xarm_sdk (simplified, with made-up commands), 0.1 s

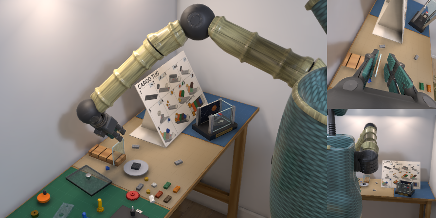R 846 -62 146, 2 -64 -77, -100 -4 1, 26. Base. Camera -68 1049 1116, 45 -73 -52, -85 -53 0
arm.set_servo_cartesian([846.1, -62.3, 145.7, 179.4, -39.6, -87.4])
arm.set_gripper_position(197)
base.move(0.0, 0.0, 0.0)

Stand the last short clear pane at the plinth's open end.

arm.set_servo_cartesian([846.6, -61.8, 143.8, 179.8, -39.5, -87.4])
base.move(-0.1, 0.0, 0.0)
